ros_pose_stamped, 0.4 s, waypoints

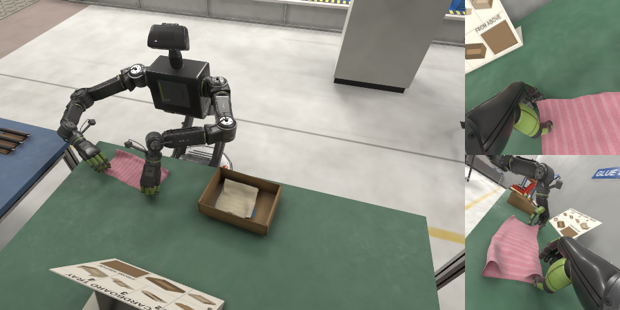R 540 -155 29, 9 42 -90, 39 82 42, 36, tips 15 21 124, 21 72 125, 4 73 125, -12 73 121, -27 75 109. L 584 91 26, -19 -20 -96, -97 -14 22, 38, tips 15 -20 125, 21 -73 125, 4 -74 125, -12 -74 122, -28 -76 109. Base. Camera 1189 666 1014, -65 -22 -73, -30 95 -2
right_pose: {position: {x: 0.5401, y: -0.1545, z: 0.0291}, orientation: {x: -0.204, y: -0.954, z: -0.220, w: 0.002}}
right_gripper: {position: 0.0364}
right_thumb: {thumb_x: 0.0153, thumb_y: 0.0211, thumb_z: 0.1244}
right_index: {index_x: 0.0208, index_y: 0.0724, index_z: 0.1252}
right_middle: {middle_x: 0.0044, middle_y: 0.0727, middle_z: 0.1252}
right_ring: {ring_x: -0.0124, ring_y: 0.0726, ring_z: 0.1214}
right_little: {little_x: -0.0274, little_y: 0.0752, little_z: 0.1091}
left_pose: {position: {x: 0.5845, y: 0.0910, z: 0.0261}, orientation: {x: 0.755, y: -0.642, z: -0.008, w: 0.136}}
left_gripper: {position: 0.0383}
left_thumb: {thumb_x: 0.0152, thumb_y: -0.0201, thumb_z: 0.1247}
left_index: {index_x: 0.0212, index_y: -0.0733, index_z: 0.1253}
left_middle: {middle_x: 0.0039, middle_y: -0.0735, middle_z: 0.1254}
left_ring: {ring_x: -0.0124, ring_y: -0.0740, ring_z: 0.1218}
left_little: {little_x: -0.0278, little_y: -0.0760, little_z: 0.1090}
base: {forward: 0.0000, left: 0.0000, turn_left: 0.000}

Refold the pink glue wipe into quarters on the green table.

right_pose: {position: {x: 0.5375, y: -0.1578, z: 0.0668}, orientation: {x: -0.257, y: -0.945, z: -0.200, w: -0.002}}
right_gripper: {position: 0.0363}
right_thumb: {thumb_x: 0.0151, thumb_y: 0.0204, thumb_z: 0.1243}
right_index: {index_x: 0.0214, index_y: 0.0730, index_z: 0.1255}
right_middle: {middle_x: 0.0044, middle_y: 0.0725, middle_z: 0.1250}
right_ring: {ring_x: -0.0123, ring_y: 0.0728, ring_z: 0.1211}
left_pose: {position: {x: 0.6075, y: 0.0936, z: 0.0541}, orientation: {x: 0.720, y: -0.684, z: -0.005, w: 0.115}}
left_gripper: {position: 0.0385}
left_thumb: {thumb_x: 0.0153, thumb_y: -0.0194, thumb_z: 0.1243}
left_index: {index_x: 0.0212, index_y: -0.0740, index_z: 0.1258}
left_middle: {middle_x: 0.0038, middle_y: -0.0738, middle_z: 0.1255}
left_ring: {ring_x: -0.0123, ring_y: -0.0733, ring_z: 0.1214}
left_little: {little_x: -0.0277, little_y: -0.0760, little_z: 0.1090}
